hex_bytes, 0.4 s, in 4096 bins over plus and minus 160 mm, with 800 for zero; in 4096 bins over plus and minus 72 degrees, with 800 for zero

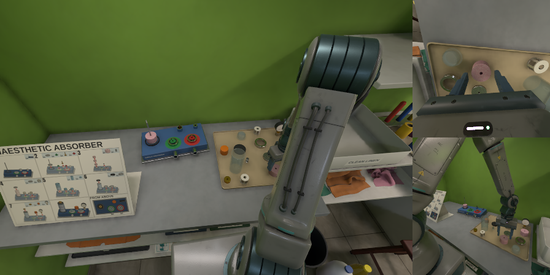R 299 668 458, 0 100 0, -96 0 -27, 61. Base. Camera 723, 0 73 68, 100 0 0

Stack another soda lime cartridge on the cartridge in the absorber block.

8007FC8D780080080072A800800800
